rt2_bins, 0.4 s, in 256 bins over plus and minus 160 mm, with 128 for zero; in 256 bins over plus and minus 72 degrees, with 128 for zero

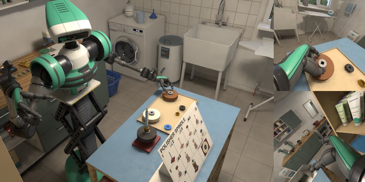R 342 -461 518, 81 49 -32, 51 -86 -3, 96, tips 15 -12 123, 21 106 124, 4 106 125, -13 107 122, -28 104 102. L 427 472 74, 70 -17 -69, -23 -97 0, 31, tips 15 -15 125, 15 -79 126, 6 -44 74, -10 -40 66, -22 -40 59. Base. Camera 1018 -836 1076, -45 68 -58, 84 55 -2

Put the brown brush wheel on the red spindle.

0 128 128 128 128 128 128 0 128 128 128 128 128 128 128 128 128 128 128 128 128 128 128 133 127 122 129 128 128 171 128 128 128 128 128 128 128 128 128 128 128 128 128 128 128 128 128 128
